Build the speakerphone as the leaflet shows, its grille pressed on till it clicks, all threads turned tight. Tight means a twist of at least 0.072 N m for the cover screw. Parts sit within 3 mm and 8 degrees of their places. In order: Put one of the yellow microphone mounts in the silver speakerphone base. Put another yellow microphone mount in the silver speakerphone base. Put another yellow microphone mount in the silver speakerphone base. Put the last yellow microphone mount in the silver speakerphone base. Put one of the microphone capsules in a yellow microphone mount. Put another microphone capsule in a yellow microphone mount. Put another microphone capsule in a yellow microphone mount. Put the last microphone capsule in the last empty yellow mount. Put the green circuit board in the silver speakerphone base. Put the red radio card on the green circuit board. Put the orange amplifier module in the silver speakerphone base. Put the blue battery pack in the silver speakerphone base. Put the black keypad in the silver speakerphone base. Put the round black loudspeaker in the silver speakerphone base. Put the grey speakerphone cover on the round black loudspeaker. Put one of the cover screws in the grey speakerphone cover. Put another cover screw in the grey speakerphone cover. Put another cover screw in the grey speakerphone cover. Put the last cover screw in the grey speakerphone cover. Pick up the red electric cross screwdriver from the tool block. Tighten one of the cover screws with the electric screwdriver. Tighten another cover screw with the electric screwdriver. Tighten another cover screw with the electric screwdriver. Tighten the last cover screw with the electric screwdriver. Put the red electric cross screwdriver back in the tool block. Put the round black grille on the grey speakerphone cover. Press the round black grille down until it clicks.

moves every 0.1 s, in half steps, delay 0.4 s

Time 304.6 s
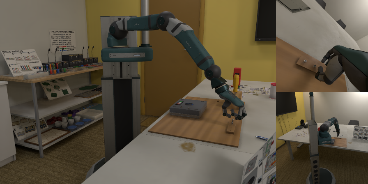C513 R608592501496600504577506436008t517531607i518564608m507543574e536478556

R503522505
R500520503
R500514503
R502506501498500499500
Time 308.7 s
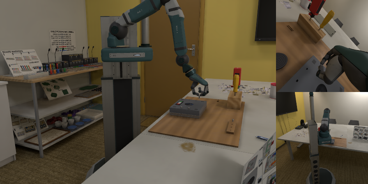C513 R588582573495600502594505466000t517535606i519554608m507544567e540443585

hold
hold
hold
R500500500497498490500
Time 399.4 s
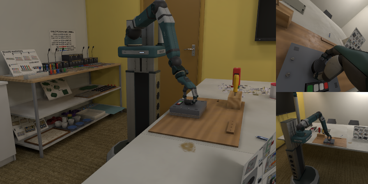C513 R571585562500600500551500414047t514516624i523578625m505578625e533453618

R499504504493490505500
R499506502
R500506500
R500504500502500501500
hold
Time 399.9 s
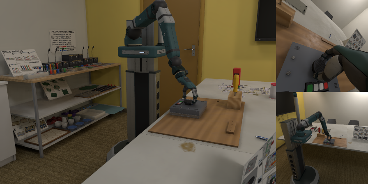C513 R571585562498600499554500416047t514516624i523578625m505578625e534453618

R500500500500500500500
hold
Rt501517497i499491499m500491498
Rt499500500i500499500m500499500
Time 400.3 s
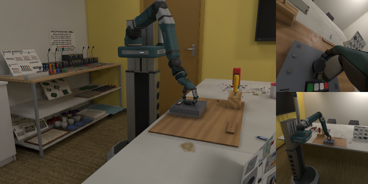C513 R571586562497600497556500417047t514516624i523578625m505578625e534454618

Rt500498500i500502500m500502500
Rt500496500i500504500m500504500
Rt501491500i500508500m500508500
Rt501493500i500508500m501508500
Rt501497500i500505500m501503500
Ri500499500m501499500
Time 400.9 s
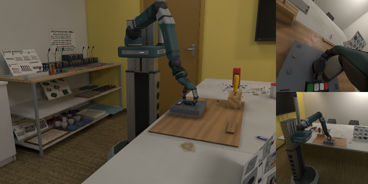C513 R571586562497600497556500417051t514513624i524579625m505580625e534454618

R500496500
R500488500t500501500
R500484500
R501486498
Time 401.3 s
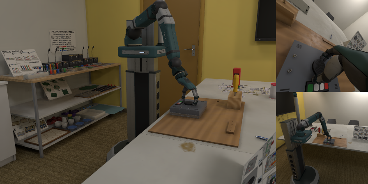C513 R571586562497600497556500417066t515507624i524588625m506588625e534454618

R500490497
hold
hold
hold
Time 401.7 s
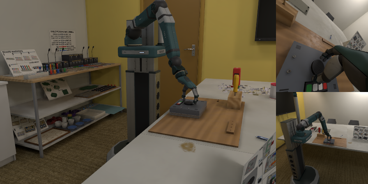C513 R571584562497600497556499417063t515508624i524585625m507586625e533453618

Rt500512500i500488500m500488500
hold
Rt500511500i500488500m500488500
Rt500508500i500495500
Rt500503500i500496500m500495500
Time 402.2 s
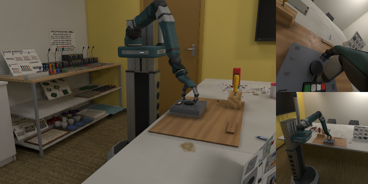C513 R571583562497600497556499417063t515508624i524585625m507586625e533452619

Rt500503500i500497500m500497500
Rt500502499
Rt500511498i500494499m500495498
R502502501t500504499i500498499m500498499
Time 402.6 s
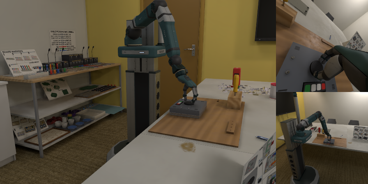C513 R571583562497600497556500417037t515520625i524572625m507572625e533452619

R500506503t500499500i500501500m500501500
R500510503
R500510500t500497501
R499514502t500497501
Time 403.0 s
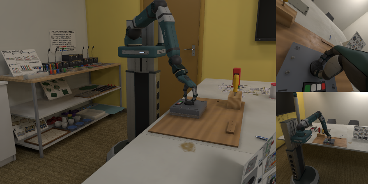C513 R571583562497600497556500417028t515525624i524568625m506568625e533452619

R499518502i501503501
R497522500t500496501i501504501
R497526500
R500502500i501505501
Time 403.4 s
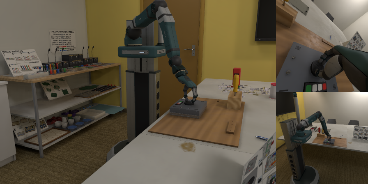C513 R571584562497600497556499417026t515527623i523567625m507569625e534453619

Rt500495502
Ri501504501
Rt500499500
Ri500498500
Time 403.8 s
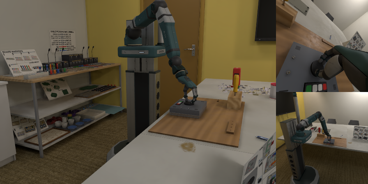C513 R571584562497600497556499417027t515526624i523567625m506569625e534453618

hold
R499500502t500491500i499505499m500507500
R498488503t501477500i500518500m500519501
R498468503t501464498i499531499m500530500
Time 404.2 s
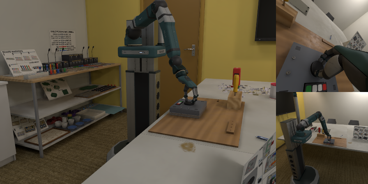C513 R572584562497600498556500417031t515524625i525572626m506569625e534453619

R496444505t500470498i500529499m500530500
R494426508t500484498
R487418520
R480420532
